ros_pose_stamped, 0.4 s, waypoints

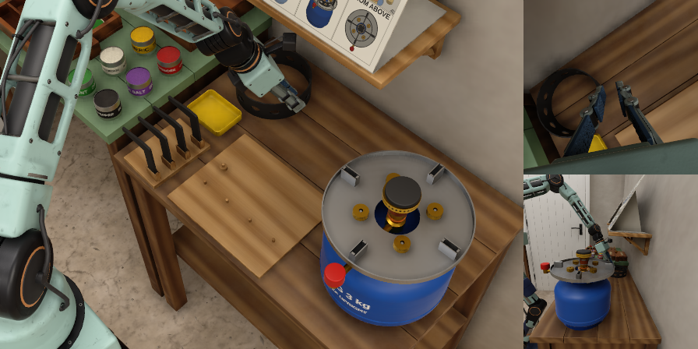R 675 153 99, 48 -16 -86, -31 -95 0, 24. Camera -5 -518 1214, 38 43 -82, 73 -68 -2
pose: {position: {x: 0.6749, y: 0.1530, z: 0.0987}, orientation: {x: 0.952, y: -0.152, z: 0.261, w: 0.041}}
gripper: {position: 0.0236}

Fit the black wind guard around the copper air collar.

pose: {position: {x: 0.6948, y: 0.1798, z: 0.0811}, orientation: {x: 0.945, y: -0.167, z: 0.278, w: 0.048}}
